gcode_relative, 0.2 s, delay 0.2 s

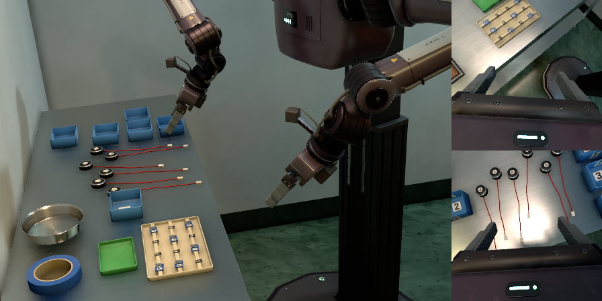R 374 -275 142, 47 -32 -82, -57 -82 -1, 110. L 394 299 184, 26 -56 -79, -91 -42 1, 110. Base. Camera 1037 1222 792, -44 -80 -42, -86 51 -7

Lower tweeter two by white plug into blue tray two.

T1 G91 G1 X-0.4 Y-2.5 Z0.7 A-0.1 B-0.4 C-0.7 S110.0
T2 G91 G1 X0.0 Y-0.3 Z0.1
